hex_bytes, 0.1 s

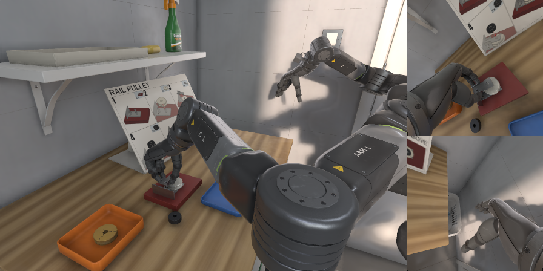R 365 235 992, 0 100 0, -52 0 86, 96, tips 15 -12 123, 21 106 124, 4 106 125, -13 107 122, -28 104 102. L -99 353 539, 0 100 0, 88 0 -47, 21, tips 14 -29 124, 23 -65 125, 6 -65 125, -10 -42 56, -22 -42 51. Base. Camera 419, 0 39 92, 100 0 0

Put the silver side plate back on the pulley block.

800800800800800800000800800800800800800800800800800800800800800800804800807800800800EF5800800800800800800800800800800800800800800800800800800
